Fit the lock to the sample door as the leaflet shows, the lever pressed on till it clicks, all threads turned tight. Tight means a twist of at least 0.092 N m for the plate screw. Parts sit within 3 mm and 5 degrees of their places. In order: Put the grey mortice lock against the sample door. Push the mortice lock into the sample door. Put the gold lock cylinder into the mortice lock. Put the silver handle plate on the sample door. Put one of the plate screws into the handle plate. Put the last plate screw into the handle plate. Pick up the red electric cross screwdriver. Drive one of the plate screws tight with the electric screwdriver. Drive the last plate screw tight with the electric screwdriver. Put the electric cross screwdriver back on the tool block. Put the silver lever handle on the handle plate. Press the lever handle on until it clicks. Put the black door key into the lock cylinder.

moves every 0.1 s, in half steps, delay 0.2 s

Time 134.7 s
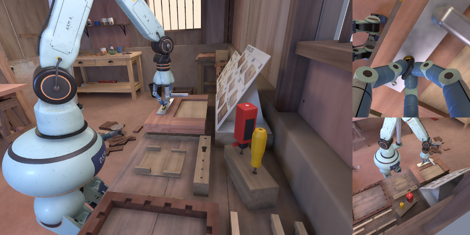C525 R483578461495600501599505485002t500487647i506503646m494503646e438453423

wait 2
Rt500509496i496494497m504494497
Rt500501500i499500500m501500500
R500500500t500498500i502501500m498501500
R500496500t500496500i504502500m496502500
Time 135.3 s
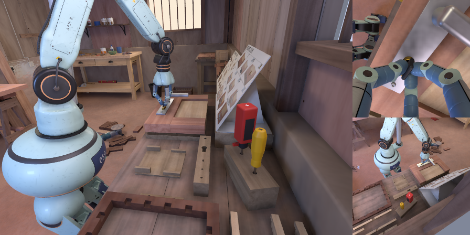C525 R483579461495600501599505485002t500487647i506503646m494503646e438453424

R500480500t500490499i510505500m489505500
R500462500t500479498i522512500m477513499
R497444501t500479499i523513501m476514500
R499436504t500486499m483510500
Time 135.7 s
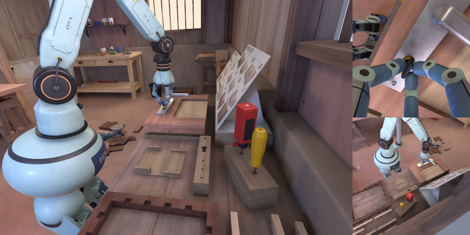C525 R483577461495600501599505485011t500482648i510506646m490506646e437452423

R498436510t500495500
R496440516
R496450520
R496460522
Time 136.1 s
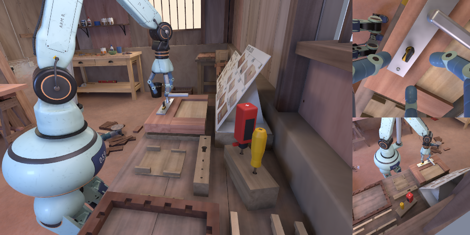C525 R482564462496600502599505485058t500462646i531518647m468518647e430448419

R496470520
R498478516
R499488508
hold
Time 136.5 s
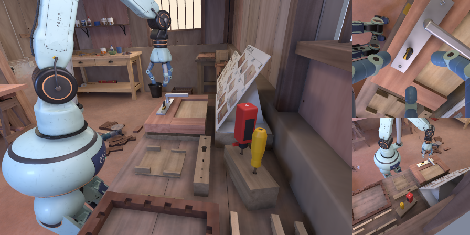C525 R481555466496600501599505485060t500462647i532519647m467519647e427447417

hold
hold
hold
hold
